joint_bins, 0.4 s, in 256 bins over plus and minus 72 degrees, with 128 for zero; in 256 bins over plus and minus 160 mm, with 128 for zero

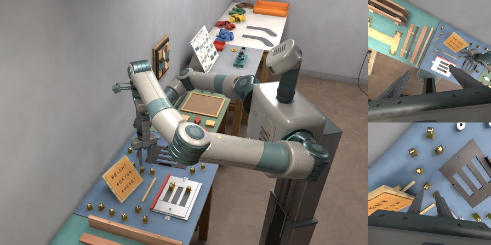R joints 52 65 -79 98 -109 68 -65, 511 -468 72, -1 1 -100, -99 -17 1, 36. L joints 107 1 -80 79 105 -103 81, 569 -103 544, 0 0 -100, 0 -100 0, 128. Torso joints 936. Base. Camera 729 989 1359, -23 -79 -57, -96 26 3

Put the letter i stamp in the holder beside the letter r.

134 117 129 88 140 127 59 72 128 128 128 128 128 128 128 255 128 128 128 128
